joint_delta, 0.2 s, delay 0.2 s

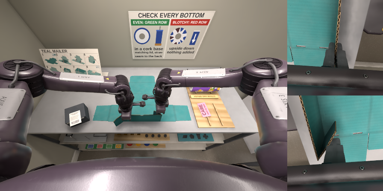R joints 87 26 -111 96 -68 -6 71, 446 -93 87, 0 0 -100, 100 -2 0, 0. L joints 86 27 -113 103 -66 -9 74, 412 91 78, 0 0 -100, -100 1 0, 3. Torso joints 825. Base. Head 0 54. Camera 129 0 706, 58 0 -82, 0 -100 0

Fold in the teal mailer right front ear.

R501473498524499491549500 L501498500499500502495498 T499 B500500500
